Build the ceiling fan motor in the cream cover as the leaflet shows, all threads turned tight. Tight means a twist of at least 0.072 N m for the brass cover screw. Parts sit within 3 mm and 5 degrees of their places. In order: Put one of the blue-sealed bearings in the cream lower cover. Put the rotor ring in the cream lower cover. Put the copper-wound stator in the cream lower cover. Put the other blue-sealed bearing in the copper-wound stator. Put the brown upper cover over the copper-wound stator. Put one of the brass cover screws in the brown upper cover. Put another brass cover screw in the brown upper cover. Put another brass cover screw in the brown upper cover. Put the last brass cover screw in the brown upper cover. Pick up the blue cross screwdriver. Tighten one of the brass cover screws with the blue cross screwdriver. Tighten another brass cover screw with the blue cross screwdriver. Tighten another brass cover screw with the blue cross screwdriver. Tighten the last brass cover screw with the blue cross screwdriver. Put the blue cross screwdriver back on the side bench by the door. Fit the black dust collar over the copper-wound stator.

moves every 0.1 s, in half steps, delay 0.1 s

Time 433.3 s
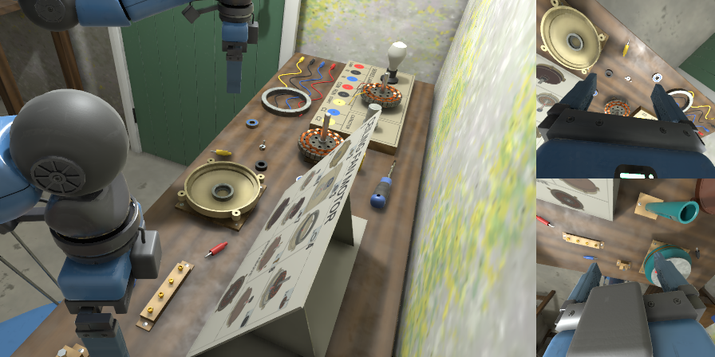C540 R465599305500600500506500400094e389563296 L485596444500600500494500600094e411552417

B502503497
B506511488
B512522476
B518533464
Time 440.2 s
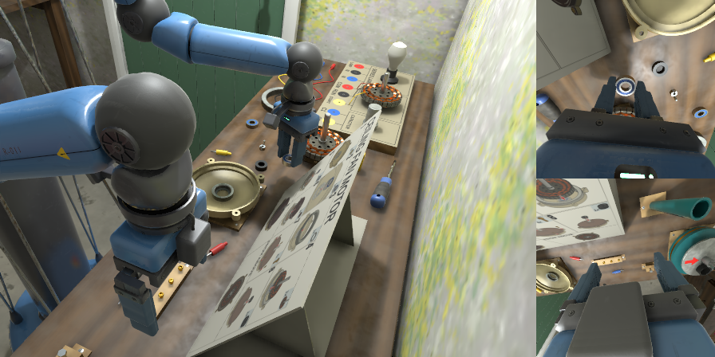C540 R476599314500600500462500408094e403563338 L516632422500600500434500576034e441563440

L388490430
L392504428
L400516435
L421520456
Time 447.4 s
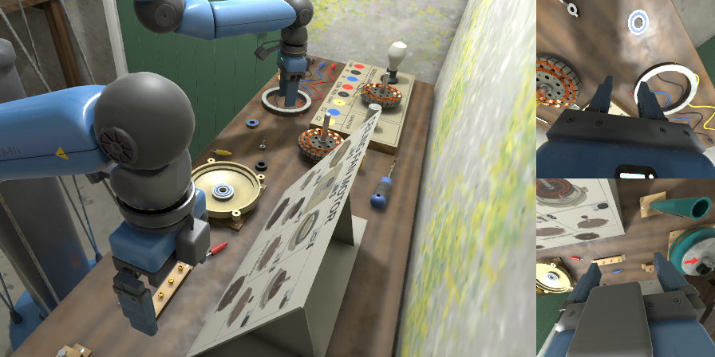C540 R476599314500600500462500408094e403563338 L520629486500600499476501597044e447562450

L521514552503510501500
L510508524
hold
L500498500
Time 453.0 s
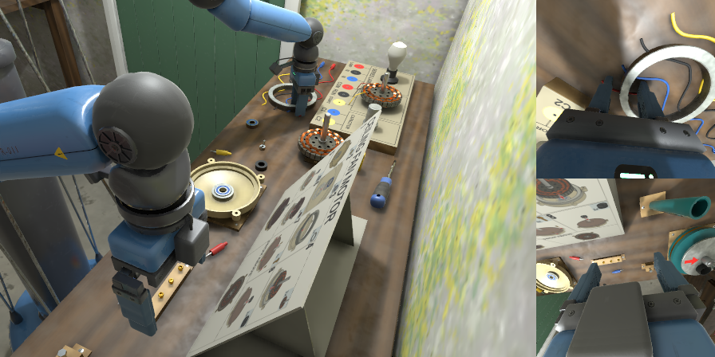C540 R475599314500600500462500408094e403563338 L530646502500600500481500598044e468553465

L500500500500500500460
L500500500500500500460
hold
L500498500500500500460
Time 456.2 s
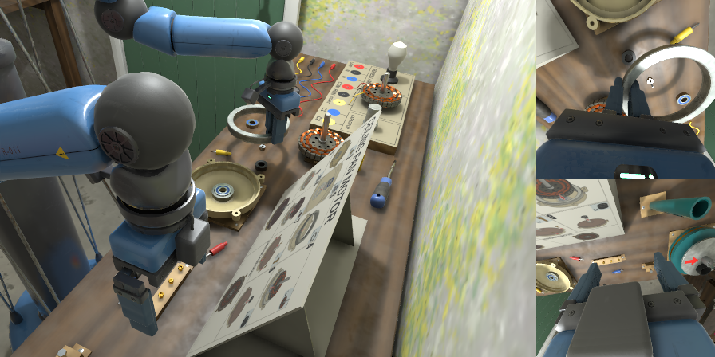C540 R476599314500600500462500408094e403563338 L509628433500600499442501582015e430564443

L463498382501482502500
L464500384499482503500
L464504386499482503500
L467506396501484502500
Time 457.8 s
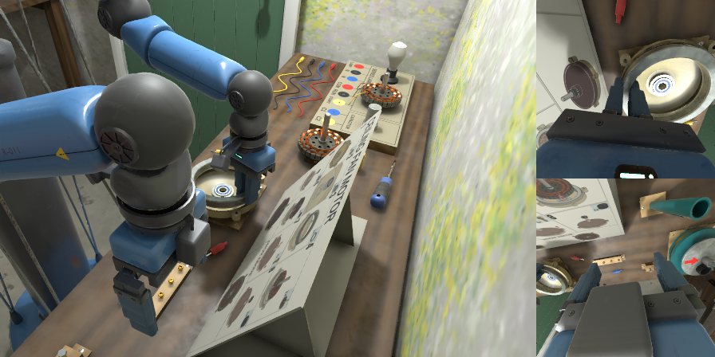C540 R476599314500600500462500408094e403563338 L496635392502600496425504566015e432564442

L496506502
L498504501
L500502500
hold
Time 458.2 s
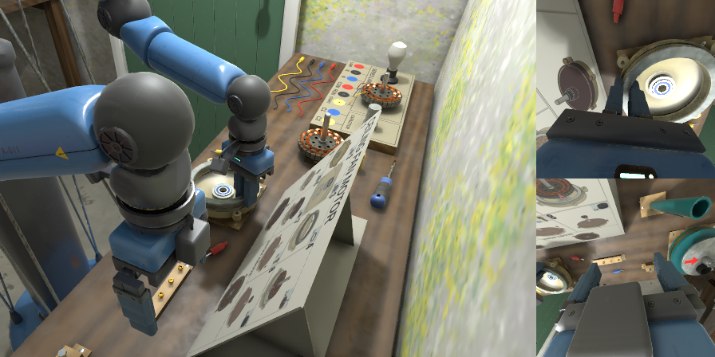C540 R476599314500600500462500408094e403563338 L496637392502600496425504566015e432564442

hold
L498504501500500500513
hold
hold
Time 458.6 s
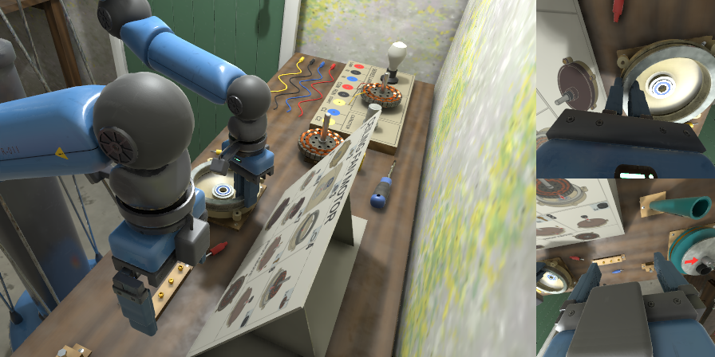C540 R475599314500600500462500408094e403563338 L496637392502600497425504566017e432564442

L502504499
L502494499
L500482500
L502460504500500500512
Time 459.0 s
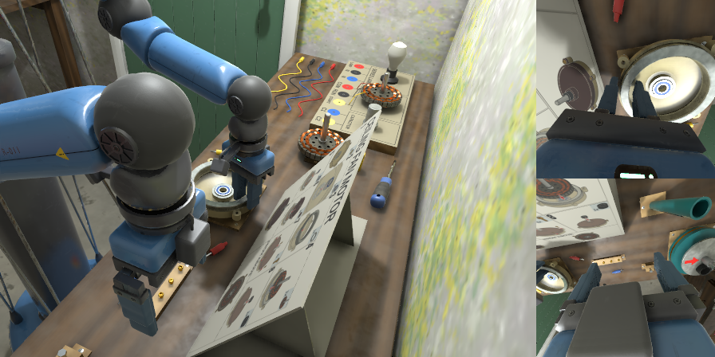C540 R476599314500600500462500408094e403563338 L496636392502600497425504566028e432564442

L507432510
L524422531
L549430559503500501500
L567444578
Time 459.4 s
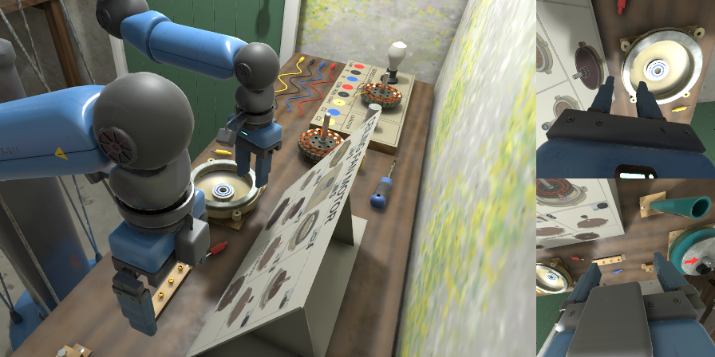C540 R475599314500600500462500408094e403563338 L499622397502600497425504566040e431564442

L576456588504500503500
L579464593
L580470595
L580474595503500501500
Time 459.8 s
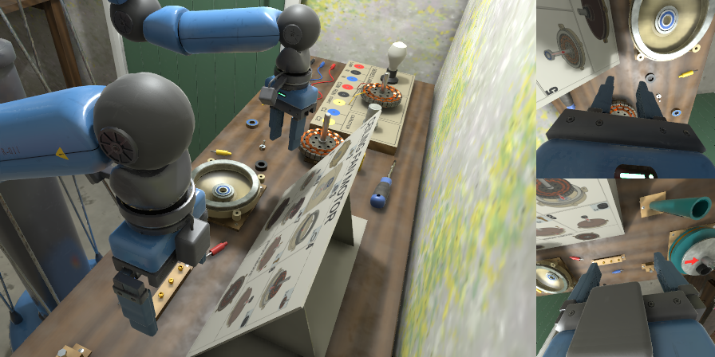C540 R476599314500600500462500408094e403563338 L516613416500600498425502566040e438564440

L580476597
L578482596504500500500
L576490592
L565496578503500501500
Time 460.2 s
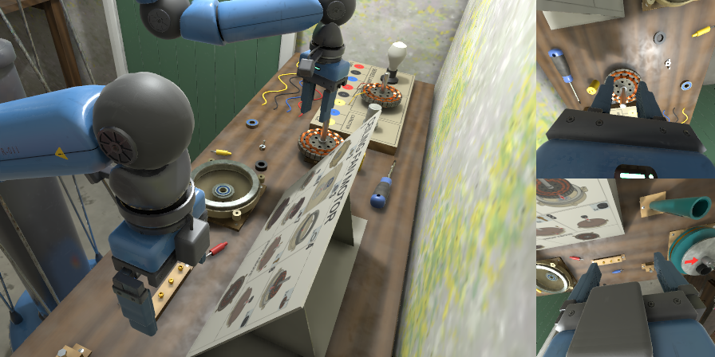C540 R475599314500600500462500408094e403563338 L533609437500600499425500566040e452561441

L547502555
L526504530
L508502512
L501498502502500499500
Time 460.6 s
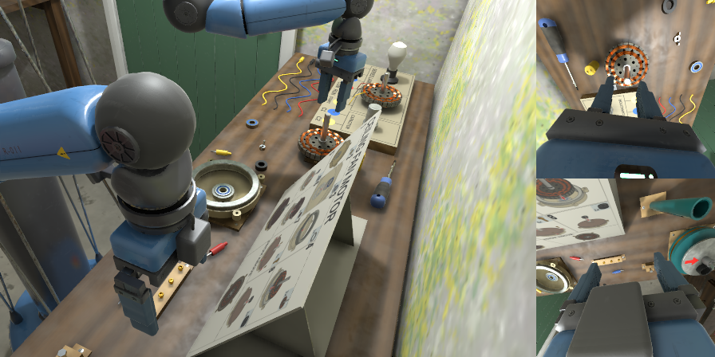C540 R476599314500600500462500408094e403563338 L542609447499600500425499566040e462558444

hold
hold
hold
hold
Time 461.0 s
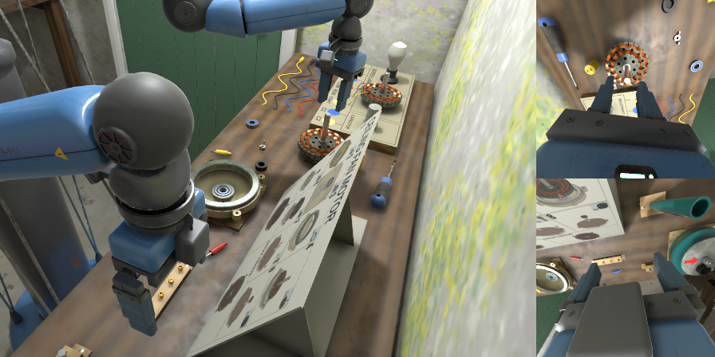C540 R475599314500600500462500408094e403563338 L541609447499600501425499566040e463558444

L500502500
hold
hold
hold
L499510503
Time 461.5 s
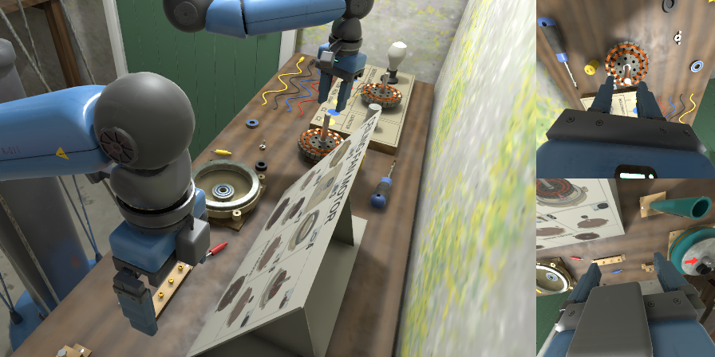C540 R476599314500600500462500408094e403563338 L542609447499600501425499566040e463558444

L498522505
L497538508499500498500
L498550505
L499558503
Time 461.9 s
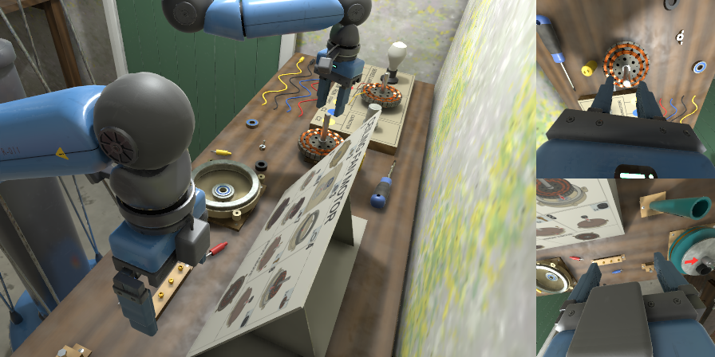C540 R476599314500600500462500408094e403563338 L541614448500600500425500566040e462559444

L500560500
L500558500
L500552500
L500538500
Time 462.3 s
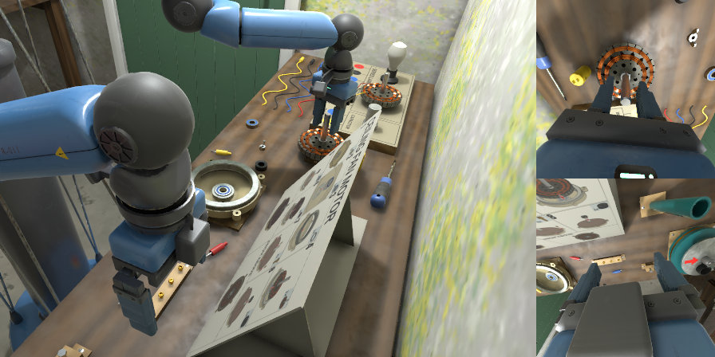C540 R476599314500600500462500408094e403563338 L541627448500600500425500566040e462558444

L498524501
L498512501
L500502500
hold
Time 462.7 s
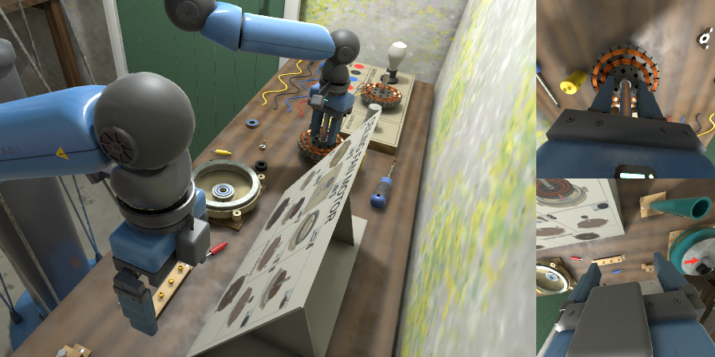C540 R476599314500600500462500408094e403563338 L541634448500600500425500566040e463558444

L499498498500500500460
hold
L500500500
hold
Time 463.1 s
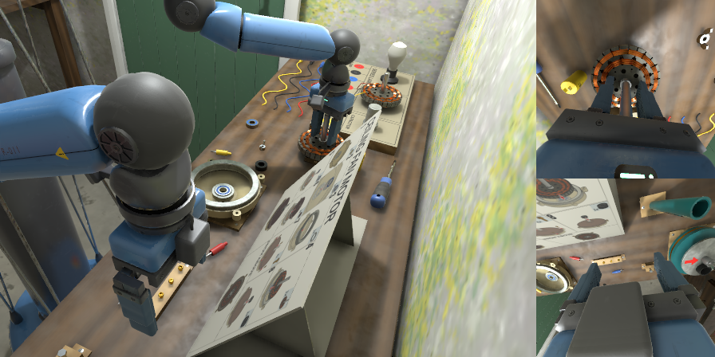C540 R476599314500600500462500408094e403563338 L541633448500600500425500566040e463558444

hold
hold
hold
hold
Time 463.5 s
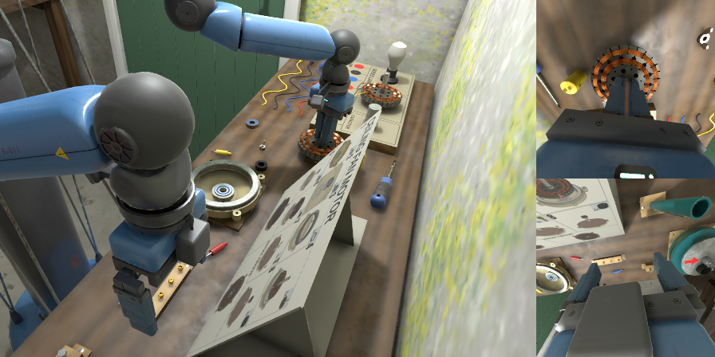C540 R476599314500600500462500408094e403563338 L541634448500600500425500566015e463558444

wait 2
L500490500
L500476500
L499448498
L489424492
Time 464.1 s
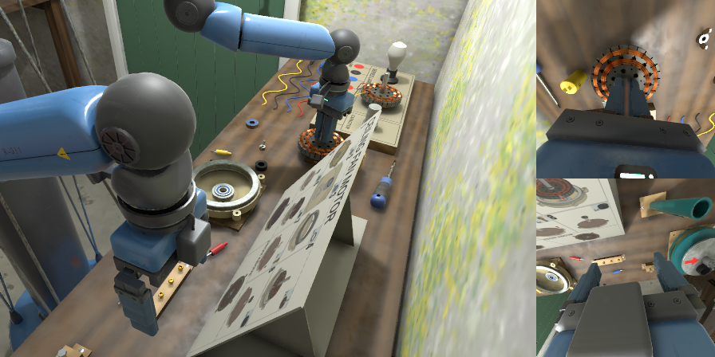C540 R476599314500600500462500408094e403563338 L541633448500600500425500566015e462558444

L457418466
L422430440
L401456426
L398474423
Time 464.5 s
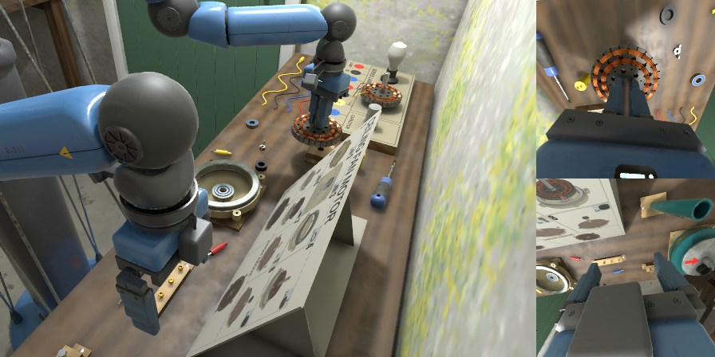C540 R476599314500600500462500408094e403563338 L532618441500600500425500566015e452561442

L397486421
L397492421
L397496421
L398498423
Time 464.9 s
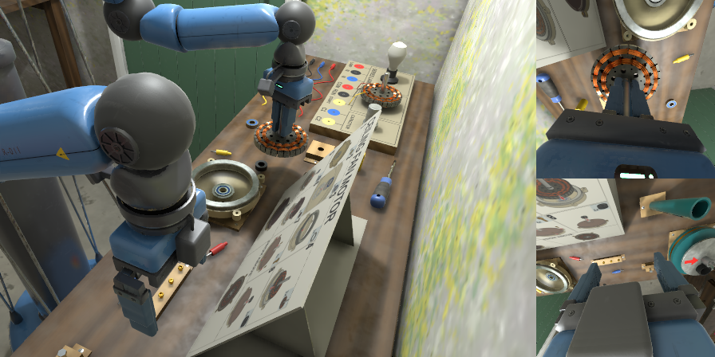C540 R476599314500600500462500408094e403563338 L510616424500600501425500566015e432564442

L399502425
L406508430
L430510447
L457508466
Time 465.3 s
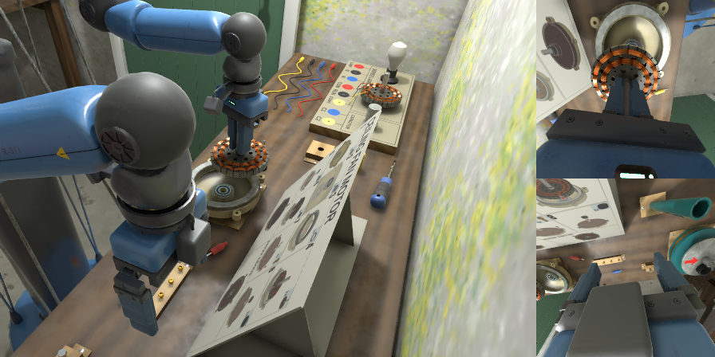C540 R476599314500600500462500408094e403563338 L488618408500600501425500566015e420563449

L480502483
hold
hold
hold
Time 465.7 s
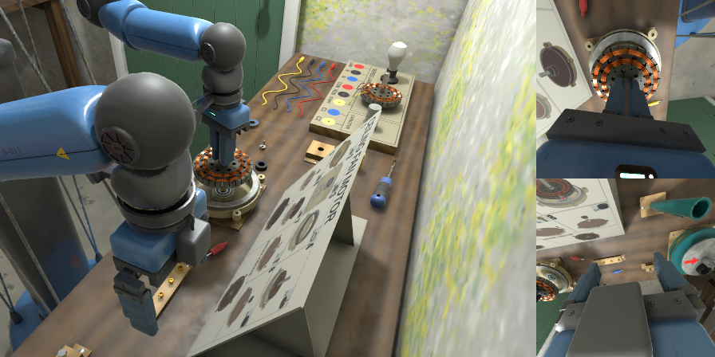C540 R476599314500600500462500408094e403563338 L483620403500600500425500566015e419563452

hold
hold
L497492499
L496492497
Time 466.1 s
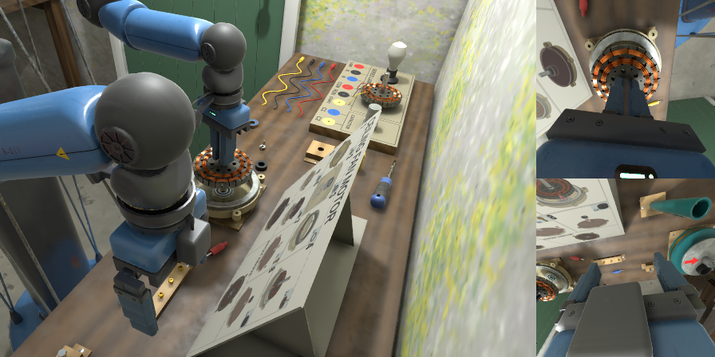C540 R476599314500600500462500408094e403563338 L483620403500600500425500566015e419563452

hold
hold
hold
L500498500
L501508502
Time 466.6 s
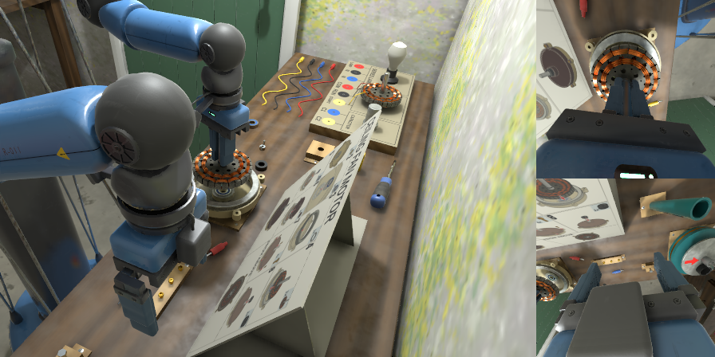C540 R476599314500600500462500408094e403563338 L482620403500600500425500566015e419563452

L501520502
L500528500
L500528500
L500522500
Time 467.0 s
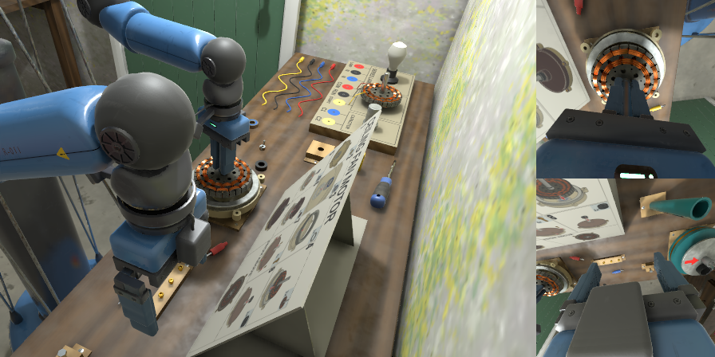C540 R476599314500600500462500408094e403563338 L483627403500600500425500566015e419563452

L498516501
L498512501
L499510503
L500502500
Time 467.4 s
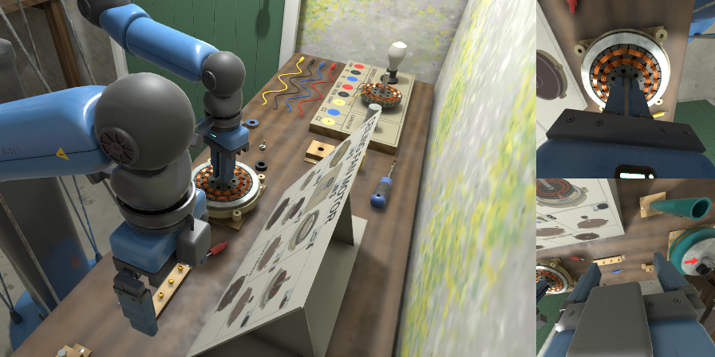C540 R476599314500600500462500408094e403563338 L483632403500600500425500566015e419563451

L500498500
hold
hold
L500496500
L500500500502500499513
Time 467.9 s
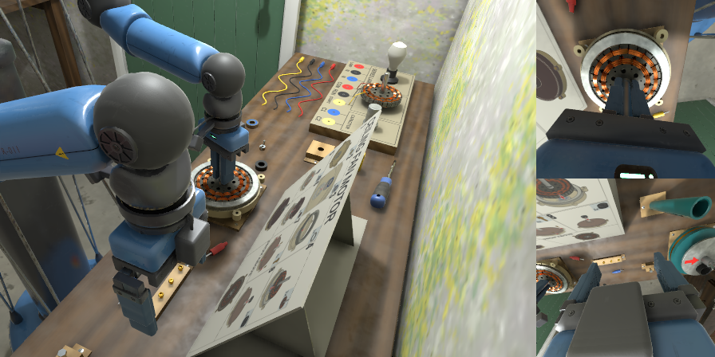C540 R476599314500600500462500408094e403563338 L483632403500600500425500566015e420563451

hold
hold
hold
R497500499 L499498503
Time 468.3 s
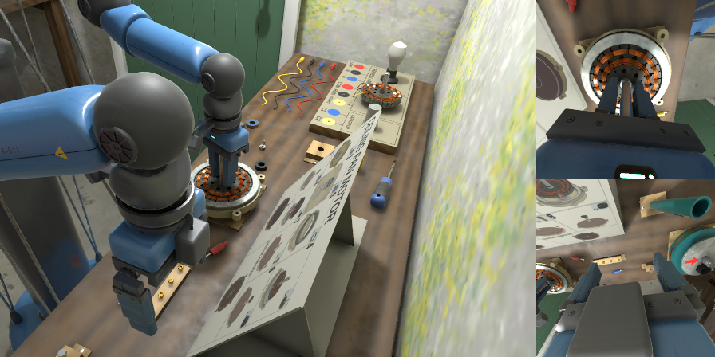C540 R475599314500600500462500408094e403563338 L483632403500600501425500566028e420563451

R485502496 L498486501
R466504494 L498470501
R435504489 L498446501
R408506485 L498426501
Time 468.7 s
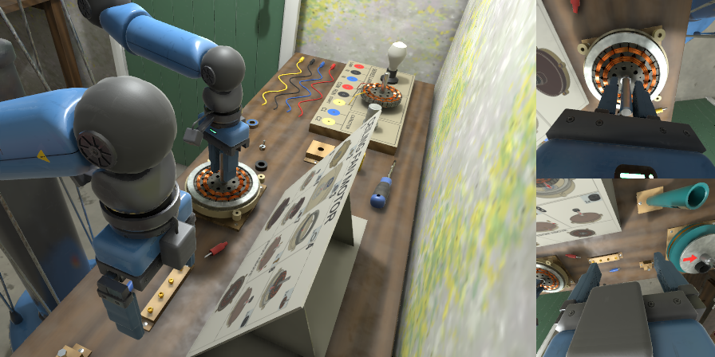C540 R470600313500600500462500408094e400563339 L483628403500600501425500566028e420563452

R398510483 L500416500
R404514482 L508418503
R430516485 L548450512
R458516492 L588486521
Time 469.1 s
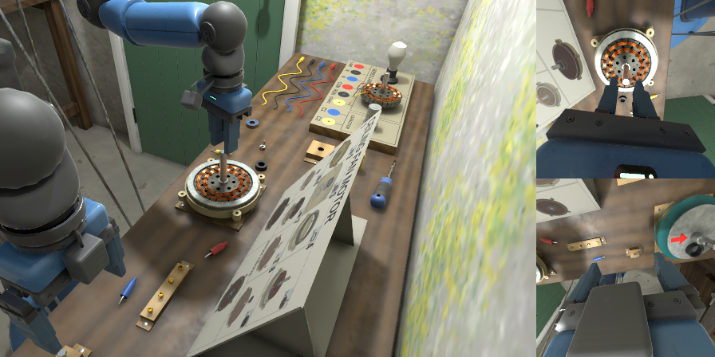C540 R449603309500600500462501408094e384564346 L484610404501600500425500566028e420563451

R483510497 L586508521
R497504499 L560512513500502500500
L529508508
hold
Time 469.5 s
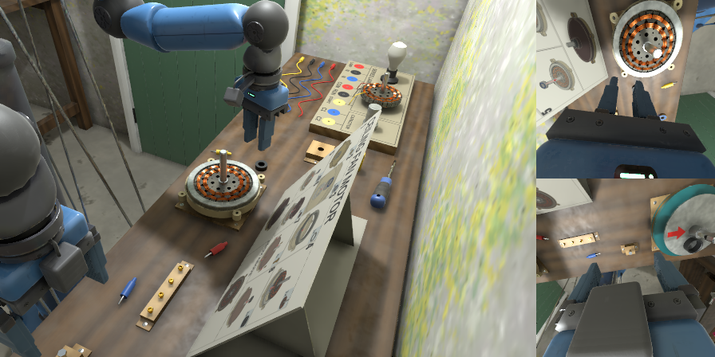C540 R446605308500600500462500408094e379563350 L500611408500600500426500567028e429564444

hold
hold
B500500501
L502500499 B499497508
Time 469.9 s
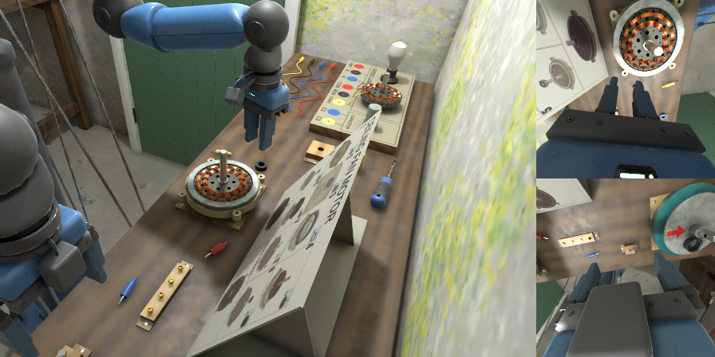C540 R445604308500600500462500408094e379563349 L500611408501600500426500567028e429564443

B498491520
B497484535
B496477548
R496500495 B495472558
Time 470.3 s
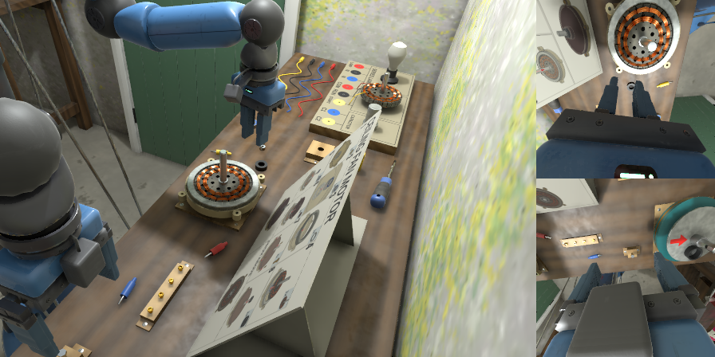C540 R450604309500600500469500405094e380563346 L497612413500600500421500561028e425564443

B494469566
B494468570
B495468572
B495469570
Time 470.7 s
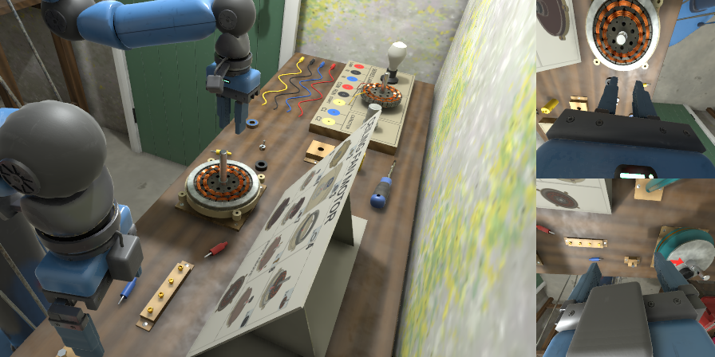C540 R460604310500600500489500401094e384563333 L484611421500600501410500543028e409564436

B495471565
B495474556
B496479546
B497485534
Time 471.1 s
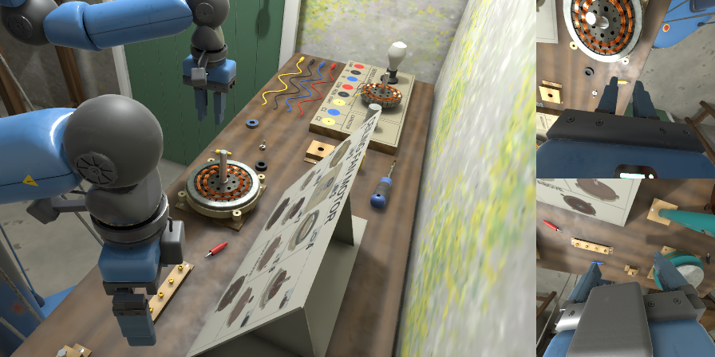C540 R470604314500600500508500400094e391563321 L473611427500600501403500526028e395564428

B498492520
hold
hold
hold
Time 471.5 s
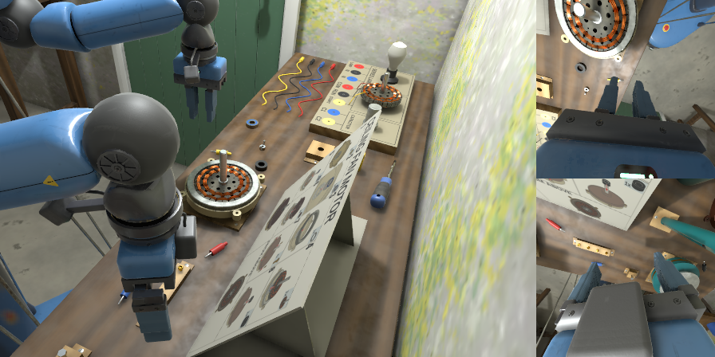C540 R472604315500600500513500401094e394563318 L469611429500600501402500521028e390564424

hold
hold
hold
hold
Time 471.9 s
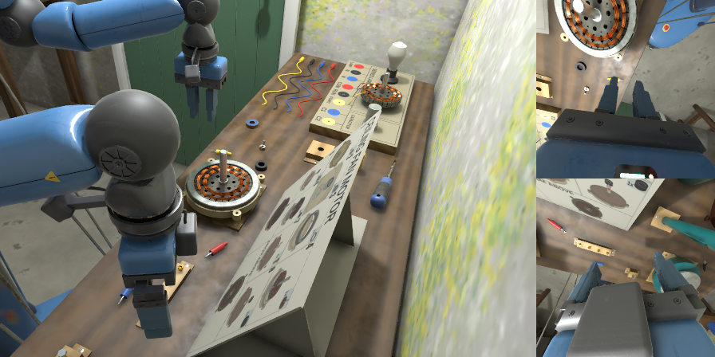C540 R472604316500600500513500401094e394563318 L469611429500600501402500521028e390564424

hold
hold
L507506517500500500528
L518512533
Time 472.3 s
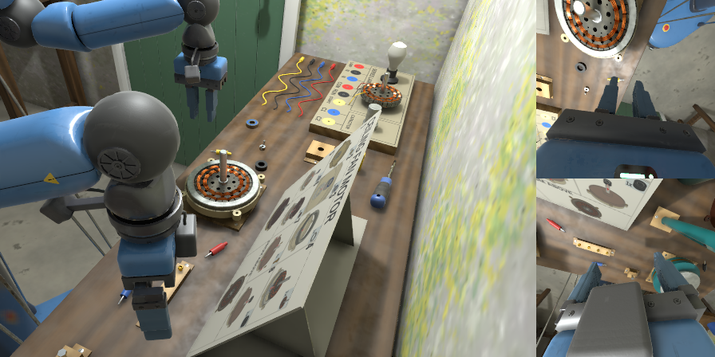C540 R472604315500600500513500401094e394563318 L470612429500600501402500521028e390564424

L532520558
L545528579
L552532594
L555534600500500500500
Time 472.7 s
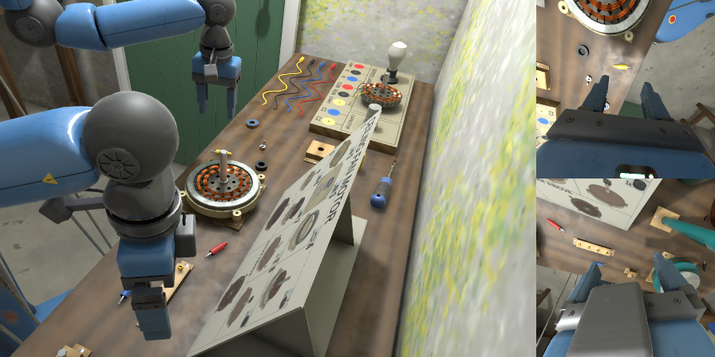C540 R472604315500600500513500401094e394563318 L477617444500600500402500521056e398564425

L557534602
L555536602
L549540596
L544542583
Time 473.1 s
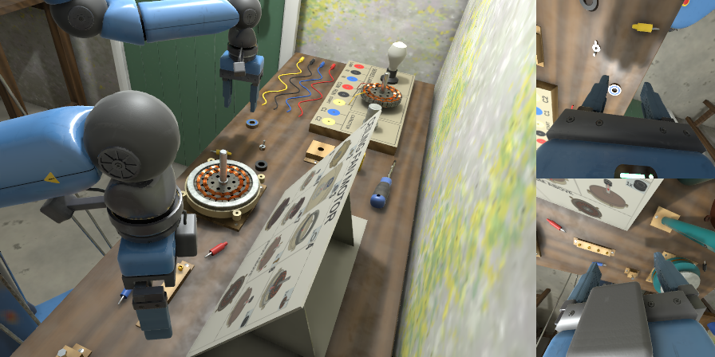C540 R472604315500600500513500401094e394563318 L489625466500600500402500521056e414561433

L534536561
L521526538
L509514517
hold
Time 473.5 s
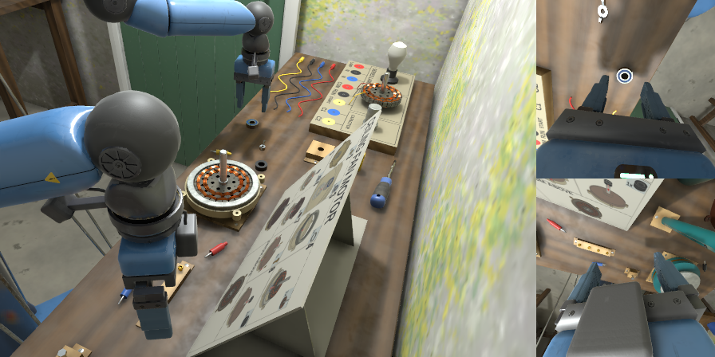C540 R472604316500600500513500401094e394563318 L496632478500600500402500521056e426556442

L500498498500500500500
hold
hold
hold
hold
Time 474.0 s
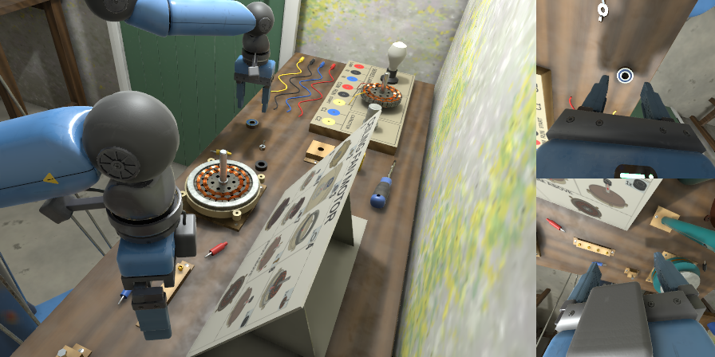C540 R472604315500600500513500401094e394563318 L496632478500600500402500521056e427555442

L500512502
L500528502
L502544502
L502554502
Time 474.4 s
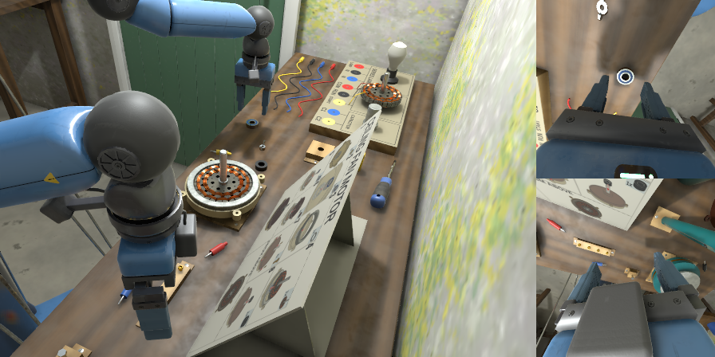C540 R472604315500600500513500401094e394563318 L496636478500600500402500521056e428555443

L500544502
L500526502
hold
hold
